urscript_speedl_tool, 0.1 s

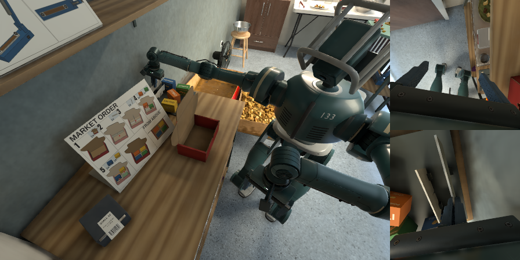R -259 679 1003, -16 98 8, -92 -17 36, 3. L 207 585 240, 0 100 0, -70 0 71, 110. Base. Camera 752, 0 74 67, 100 1 0

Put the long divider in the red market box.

speedl(in_tool([-0.017, -0.030, -0.182, 0.03, 0.00, 0.00]), a=5) # right
rq_move(255) # right
speedl(in_tool([0.000, 0.000, 0.000, 0.00, 0.00, 0.00]), a=5) # left
rq_move(0) # left
set_base([0.000, 0.000, 0.00])
